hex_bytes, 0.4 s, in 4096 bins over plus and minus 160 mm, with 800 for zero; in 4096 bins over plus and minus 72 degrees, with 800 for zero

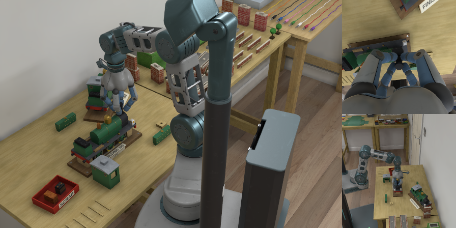R -189 980 1337, 0 100 0, 100 0 -4, 21, tips 0 -19 157, 19 0 158, 0 21 158, -20 0 158. Base. Camera 1121, 0 60 80, 100 1 0

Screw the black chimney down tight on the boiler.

8008007F27F880229DD728007F48008008008008007EF7FF800800800800800800
